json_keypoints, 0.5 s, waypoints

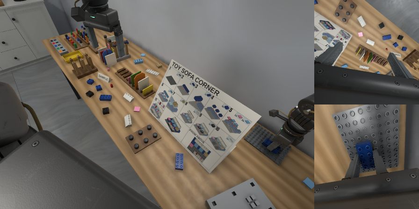R 636 -248 32, 0 1 -100, 93 -36 0, 31. L 459 435 383, 0 0 -100, 0 100 0, 110. Base. Head 30 49. Camera 117 40 648, 57 33 -75, 50 -87 0
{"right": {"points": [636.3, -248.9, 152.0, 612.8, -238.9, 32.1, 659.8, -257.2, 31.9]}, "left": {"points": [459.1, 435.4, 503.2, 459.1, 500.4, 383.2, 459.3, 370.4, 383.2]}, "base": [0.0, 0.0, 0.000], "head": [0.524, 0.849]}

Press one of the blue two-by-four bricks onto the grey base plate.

{"right": {"points": [635.8, -248.0, 142.0, 627.0, -244.4, 22.0, 645.6, -251.7, 22.0]}, "left": {"points": [460.7, 434.9, 503.5, 460.6, 499.8, 383.5, 460.7, 369.8, 383.5]}}
